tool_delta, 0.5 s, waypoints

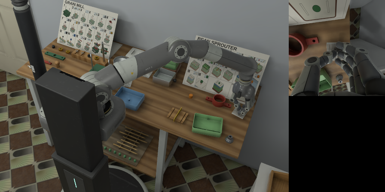R 546 1219 1149, 12 99 -8, 80 -14 -59, 0, tips 0 -12 175, 30 5 176, 0 11 178, -30 5 177. Base. Camera 1282, 1 70 71, 100 -2 0

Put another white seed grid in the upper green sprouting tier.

R495412431502508433500t500504498i500499500m500494498r500499500 B500500500
